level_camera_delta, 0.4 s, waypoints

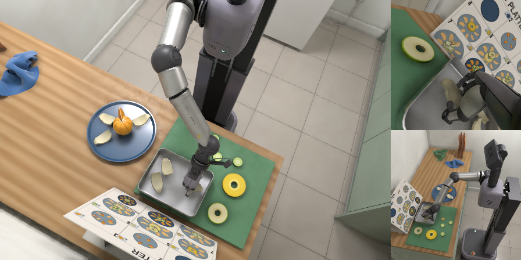R 83 977 232, 0 100 0, -50 0 -87, 22, tips 13 15 91, 14 63 92, 5 36 57, -8 35 51. Base. Camera 1016, 9 90 42, 100 -10 0

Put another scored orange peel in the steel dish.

R500525500500500500485t500504499i500496499m500500500r500500500 B500500500
